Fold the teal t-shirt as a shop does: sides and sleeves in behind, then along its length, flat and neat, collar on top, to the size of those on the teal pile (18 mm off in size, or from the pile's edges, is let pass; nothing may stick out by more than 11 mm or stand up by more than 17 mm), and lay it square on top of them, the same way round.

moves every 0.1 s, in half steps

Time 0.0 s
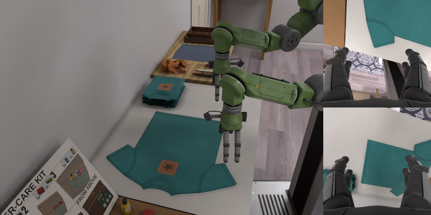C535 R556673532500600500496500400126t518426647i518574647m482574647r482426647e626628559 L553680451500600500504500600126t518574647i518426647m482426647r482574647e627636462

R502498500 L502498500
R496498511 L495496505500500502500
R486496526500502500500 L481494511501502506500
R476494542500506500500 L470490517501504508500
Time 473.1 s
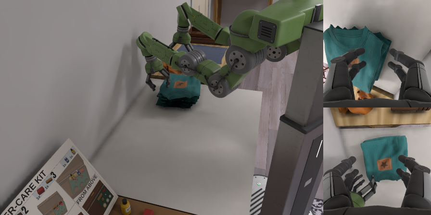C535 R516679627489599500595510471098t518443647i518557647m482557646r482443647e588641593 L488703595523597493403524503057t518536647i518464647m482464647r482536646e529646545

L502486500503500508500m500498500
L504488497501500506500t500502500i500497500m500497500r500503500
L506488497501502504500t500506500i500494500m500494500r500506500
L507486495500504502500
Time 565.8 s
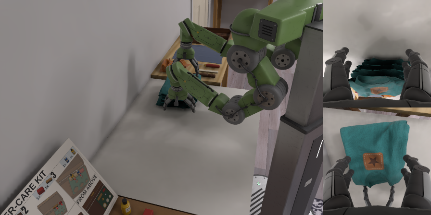C535 R521694612495600501598505483121t519431647i518569647m482570647r482431646e593653583 L513716563505595531401500517126t518574646i518426646m482426646r482574647e570681503

R502498484
hold
hold
hold
R503500493
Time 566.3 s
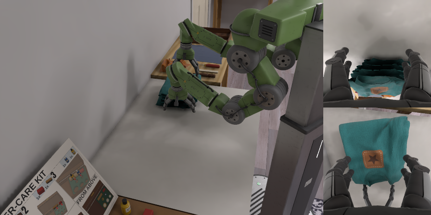C535 R521694611495600501598505483121t519431647i518569647m482570647r482431646e593653582 L513716563505595531401500517126t518574646i518426646m482426646r482574647e570681503

R502500486
R499502478500500498500
R498504474
R498504472
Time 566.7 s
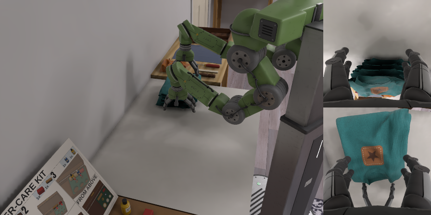C535 R521695607496600501598504483121t519431647i518569647m482570647r482431646e593654580 L513716563505595531401500517126t518574646i518426646m482426646r482574647e570681503

R498506472
R498508472500500498500
R500510472
R500512476498500498500
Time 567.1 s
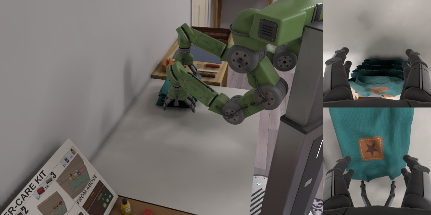C535 R520697601497600501598503483121t519431647i518569647m482570647r482431646e593655577 L513716563505595531401500517126t518574646i518426646m482426646r482574647e570681503

R499514478498500498500
R500514484500500498500
R500514488500500498500
R500516490
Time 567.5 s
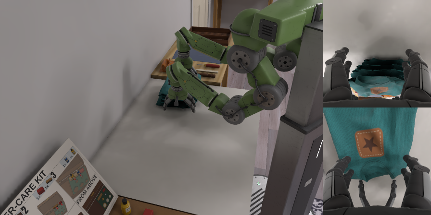C535 R519700597499600500599501483121t519431647i518569647m482570647r482431646e592656576 L513716563505595531401500517126t518574646i518426646m482426646r482574647e570681503

R501518492
R501518494500500500500
R503518495
R502516498500500500500
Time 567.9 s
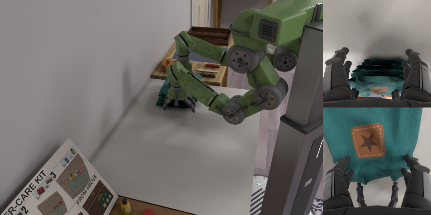C535 R519705595499600500599501483121t519431647i518569647m482570647r482431646e592659575 L513716563505595531401500517126t518574646i518426646m482426646r482574647e570681503

R502514498
R502512498
R504510497500500500500
R502504500
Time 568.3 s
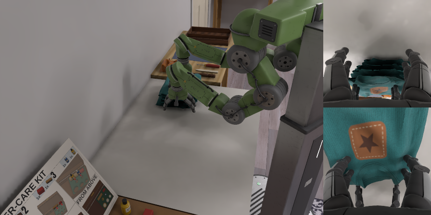C535 R519708595500600500599500483122t519431647i518569647m482570647r482431646e592660575 L513716563505595531401500517126t518574646i518426646m482426646r482574647e570681503

R500500500
R500500500
R500500500
R498498500500500500500
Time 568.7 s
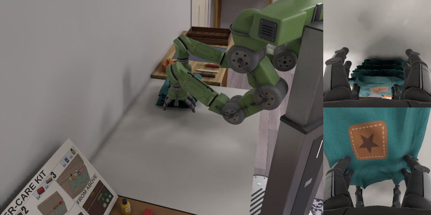C535 R518708595500600500599500483122t519431647i518569647m482570647r482431646e592660575 L513716563505595531401500517126t518574646i518426646m482426646r482574647e570681503

R496498501
R496498501
R498498500
R500500500
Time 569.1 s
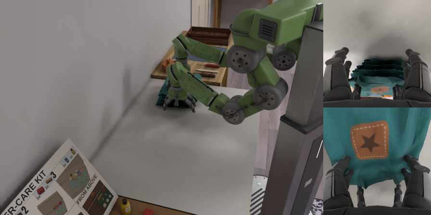C535 R517708595500600500599500483122t519431647i518569647m482570647r482431646e590659575 L513716563505595531401500517126t518574646i518426646m482426646r482574647e570681503

R500498500
Rt500499499
hold
hold
hold
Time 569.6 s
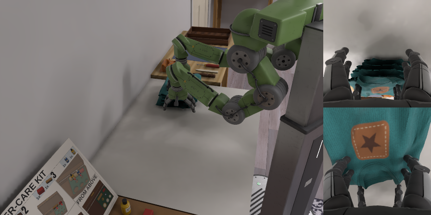C535 R517708596500600500599500483123t519430646i518569647m482570647r482431646e590659576 L513716563505595531401500517126t518574646i518426646m482426646r482574647e570681503

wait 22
R502496500
R502494500
R502490500
R504488499
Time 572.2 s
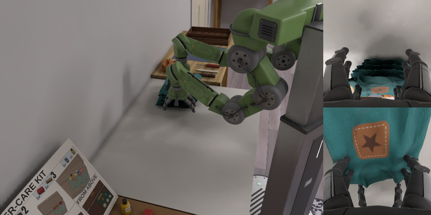C535 R516707596500600500599500483123t519430646i518569647m482570647r482431646e590658576 L513716563505595531401500517126t518574646i518426646m482426646r482574647e570681503

R504486499
R504484499t500502500i500499500m500498500r500501500
R502480500t500505502i500494502m500493502r500507502
R502480502t500502500i500499500m500498500r500502500
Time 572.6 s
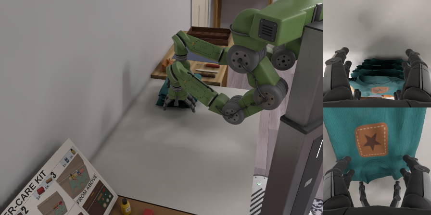C535 R517703596500600499599500483117t519433647i518567648m482566647r482434647e590656576 L513716563505595531401500517126t518574646i518426646m482426646r482574647e570681503

R502478502t500503501i500496501m500496501r500505501
R502476502t500507501i500490502m500490502r500510502
R503472506t499500500i500500499m500499500r500501500
R502468514t500504501i500493501m500492501r500508501
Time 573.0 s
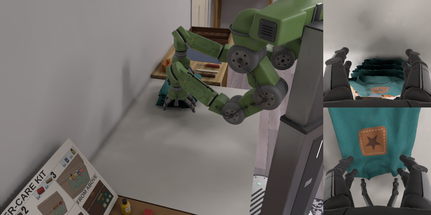C535 R517698597500600500599500483109t518437648i518562648m482561648r482439648e589654576 L513716563505595531401500517126t518574646i518426646m482426646r482574647e570681503

R500464526t500497499i500505498m500505498r500494498
R498462539r500496499
R497462545i500504498
R497464547t500500499i500501499m500502499
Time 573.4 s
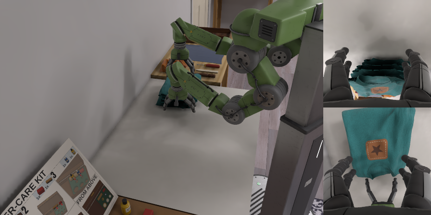C535 R515690605500600499599500483114t518435647i518565647m482564647r482436647e587646581 L513716563505595531401500517126t518574646i518426646m482426646r482574647e570681503

R499470547502500500500
R498476543t500501500i500499500m500499500r500501500
R498484539t500501500
R499488533t500501500i500499500m500499500
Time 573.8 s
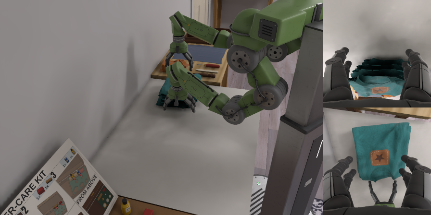C535 R514686615500600500599500483111t518436647i518564647m482564647r482437647e584640586 L513716563505595531401500517126t518574646i518426646m482426646r482574647e570681503

R501490532t500504501i500495501m500495501r500504501
R501492530t500501500i500498500m500498500r500501499
R500492526t500504501i500494501m500494501r500505501
R502494524t500509501i500486502m500486502r500513502
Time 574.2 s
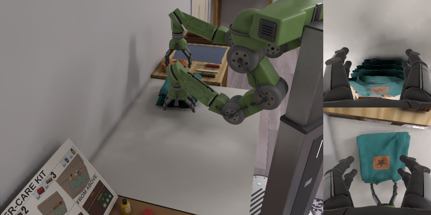C535 R514684621500600500599500483104t518440647i518559647m482560647r482440647e583636590 L513716563505595531401500517126t518574646i518426646m482426646r482574647e570681503

R501494522t500501500i500498500m500498500r500502500
R503496520t500504500i500492500m500492500r500508500
R502496516t500495499i500507498m500507498r500493498
R502498512t500497499
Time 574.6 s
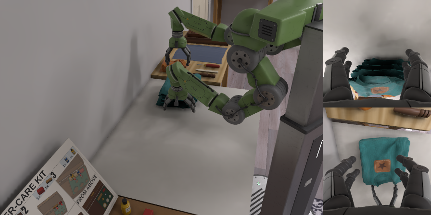C535 R513684625500600500599500483097t518442647i518555647m482555647r482444648e582633592 L513716563505595531401500517126t518574646i518426646m482426646r482574647e570681503

R503498506r500493499
hold
R504498499
Ri500501500
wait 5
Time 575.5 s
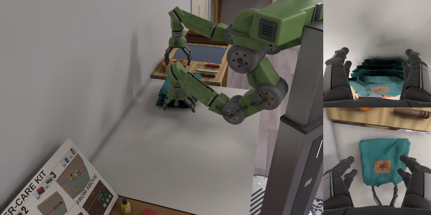C535 R513684626500600500599500483104t518440647i518560646m482560646r482440647e582633593 L513716563505595531401500517126t518574646i518426646m482426646r482574647e570681503

R509498495t500506500i500494500m500494500r500505500 L498496500t500493500i500506500m500506500r500494500
R513498490500500502500t500512500i500488500m500488500r500510500 L496492501498500500500t500488500i500512500m500512500r500489500
R514500488m500489500r500511500 L494490503496500501500t500487500i500512500m500512500r500489500
R516500487t500507501i500487501m500487501r500512501 L490488503496500501500t500490500i500511500m500512500r500489499
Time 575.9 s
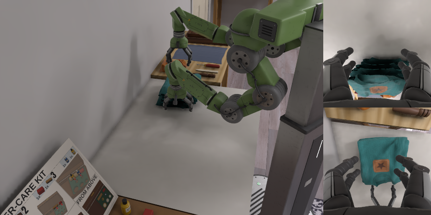C535 R515684624499600500599501483083t518450647i518550646m482549646r482449647e584636591 L511715564505596529401500517107t518561646i518438647m482438647r482563647e569680504

R518500485500500502500t500494500i500498500m500498500r500501500 L488486504496500501500t500494500i500512500m500512500r500489500
R518500485t500497500r500501500 L488484504496500503500t500496500i500512500m500512500r500489500
R520502483500500502500t500500499i500502500 L489484506494500503500t500496500i500512500m500512500r500488500
R519502481t500504500i500497500m500497500r500503500 L487482506494500501500t500494500i500512500m500512500r500489500
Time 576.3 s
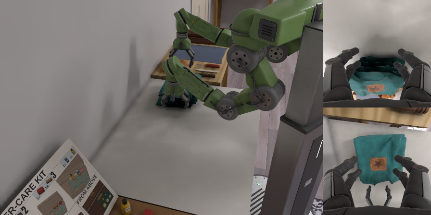C535 R519685621497600501599503483083t518449647i518548647m482548646r482451647e588641589 L508712565504597525401500517088t518555647i518452647m482452647r482549647e565678507

R521504479500500502500t500517500i500477498m500477498r500523498 L485480506494500501500t500492500i500512500m500512500r500489500
R521504479501500504500t500502500i500501500m500501500r500500499 L484480504494500503500t500491500i500505500m500505500r500495500
R521506479 L484480504494500503500t500491500i500505500m500505500r500495500
R521504477498500502500r500488500 L483478509494500503500t500491500r500496500
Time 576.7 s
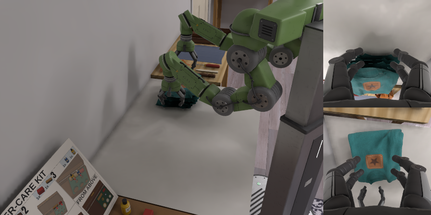C535 R522686616495600501598505483076t518453647i518545647m482545647r482455646e592646586 L504708566503598521401500517068t518544647i518460647m482460647r482541647e561674510

R521506477498500502500m500506500 L484474513492500503500t500500501i500505499m500505499r500495499
R521508477500500502500 L484470517492500503500t500487498i500523495m500523495r500476495
R521508477500500502500 L485468522493500505500t500496500i500501500m500500501r500499500
R521508477501500504500 L486470528493500505500t500488498i500511498m500511498r500488498
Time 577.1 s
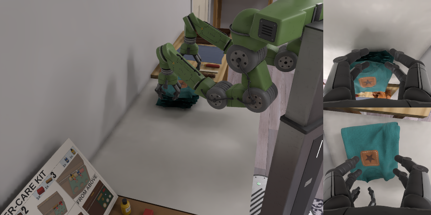C535 R526688611493600501598508483081t518451647i518548647m482548647r482452646e597651582 L499702570501599515401498517048t518536646i518471645m482471646r482529645e556669515

R520508475 L486472530492500503500t500503501i500488502m500488502r500511502
R518508475500500502500 L486476530493500505500
R517510477 L489484532493500505500t500505501
R517512477 L488492530495500505500
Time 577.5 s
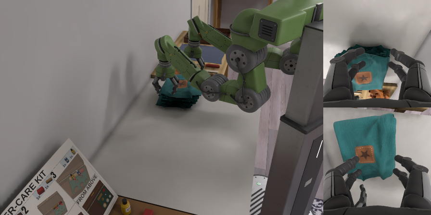C535 R530690606491600502598509483081t518451647i518548647m482548647r482452646e602656579 L496698577498600509402497517059t518538647i518463646m482463647r482537646e550665522

R516514475498500502500 L486496530497500505500
R516516475 L486498530496500503500
R517518477 L488498530496500503500
R513516478500500500500 L490498530497498505500
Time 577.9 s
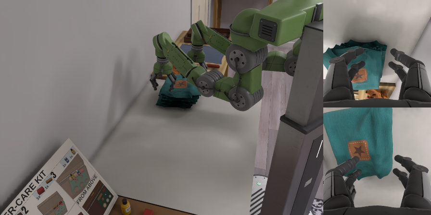C535 R533694601490599501598511483081t518451647i518548647m482548647r482452646e606661576 L492698584496600506402495517060t518538647i518462646m482462647r482538647e546663528

R513516478500500502500 L490500528497498505500
R513516480 L492500528499500504500
R511516482 L492500528499500504500
R509516482 L494500525498500502500
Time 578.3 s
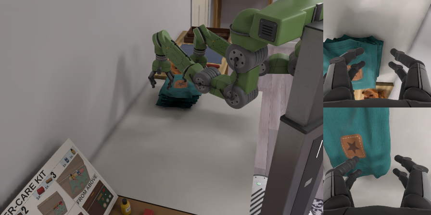C535 R535697596489599502598511483081t518451647i518548647m482548647r482452646e609665573 L490699590494600503402493517060t518538647i518462646m482462647r482538646e543662534

R510516484500500502500 L493500523498500502500
R508512485 L493500521498500502500
R508510487 L497500519498500502500
R506508489 L498500514498500502500
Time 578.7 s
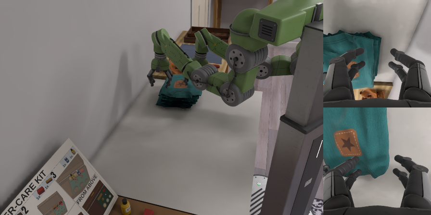C535 R536700594488599502598512483081t518451647i518548647m482548647r482452646e611668571 L488699595493600502402493517060t518538647i518462646m482462647r482538647e541661538

L499500508
L503498504
hold
hold
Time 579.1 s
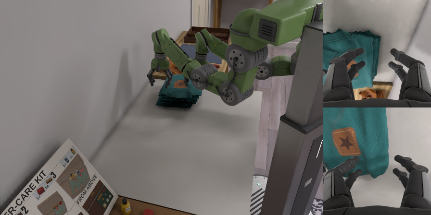C535 R536701593488599502598512483081t518451647i518548647m482548647r482452646e612668571 L488699595493600501402492517060t518538647i518462646m482462647r482538647e541660539

R502502500 L502500500500500502500
R502508498 L502504500
R502510498 L504508501
R499512496 L504510501
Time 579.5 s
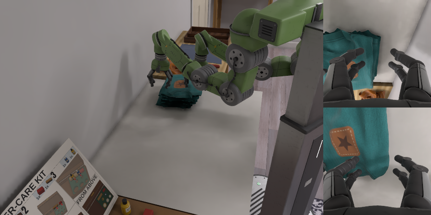C535 R536703593488599502598512483081t518451647i518548647m482548647r482452646e612669571 L488701596492600501402492517060t518538647i518462646m482462647r482538647e541661539

R497512496 L504510501500500502500
R499514496 L505512503
R499514496500500498500 L505514503500500502500
R500516498 L505512503
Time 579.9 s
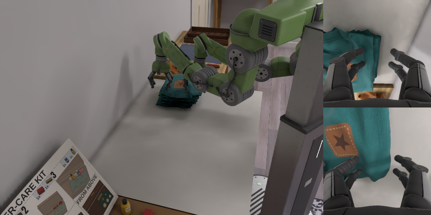C535 R535706592489599502598511483081t518451647i518548647m482548647r482452646e611671570 L488704597491600502402491517060t518538647i518462646m482462647r482538647e542663539

R500514498 L504510501
R499512496 L504510501500500502500
R499510496 L504508501
R500506498 L502506502
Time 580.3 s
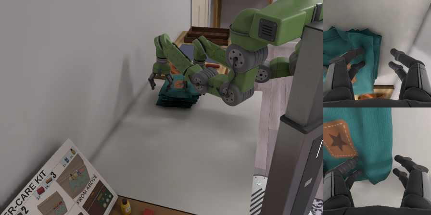C535 R534709592489599502598511483081t518451647i518548647m482548647r482452646e611672570 L489706597490599502402490517060t518538647i518462646m482462647r482538647e542665539

hold
R500500500 L500498500
R498500500 L500498500
R498500500 L498498500
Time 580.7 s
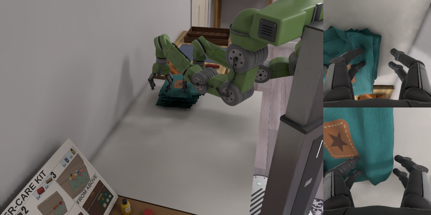C535 R533710592489599502598511483081t518451647i518548647m482548647r482452646e611672570 L488707597490599502402490517060t518538647i518462646m482462647r482538647e542665539

R498498500 L498498500
R496498501 L496498501
R496498501 L496498501
R496498501 L496498501
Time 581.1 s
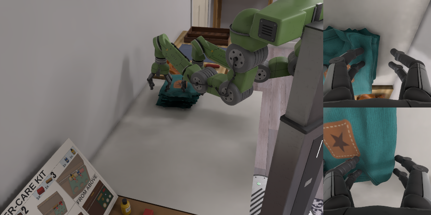C535 R532709592489599502598511483081t518451647i518548647m482548647r482452646e610672571 L487707598490599502402490517061t518538647i518461646m482462647r482538647e541665540

R496498501 L498498500
R496498501 L498498498
R496498501 L498498498
R498498500 L498498500
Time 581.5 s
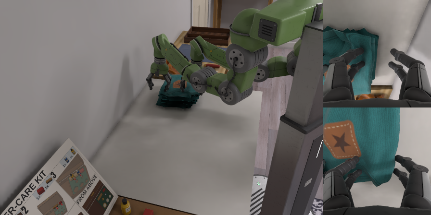C535 R531709592489599502598511483081t518451647i518548647m482548647r482452646e608671571 L486707598490599502402490517061t518538647i518461646m482461647r482538647e540665540

R498498500 L498498500i500501500
hold
L500498500
L502498500
hold
R502500500
